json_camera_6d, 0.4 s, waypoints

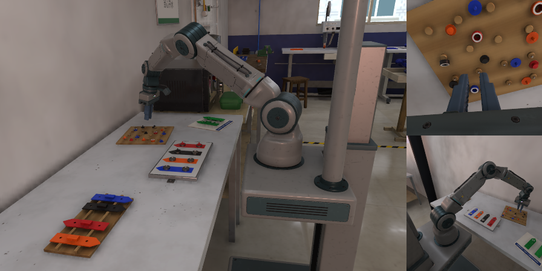R -257 -88 1405, -15 90 41, -32 35 -88, 14. Base. Camera 499, -3 -93 -36
{"arm": {"position": [-0.257, -0.088, 1.405], "rotation": [0.934, 0.263, -0.241, -0.324, 0.346, -0.880], "gripper": 0.014}, "base": [0.000, 0.000, 0.000]}

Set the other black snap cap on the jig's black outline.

{"arm": {"position": [-0.294, -0.096, 1.468], "rotation": [0.930, 0.283, -0.236, -0.329, 0.346, -0.879], "gripper": 0.014}, "base": [0.000, 0.000, 0.000]}
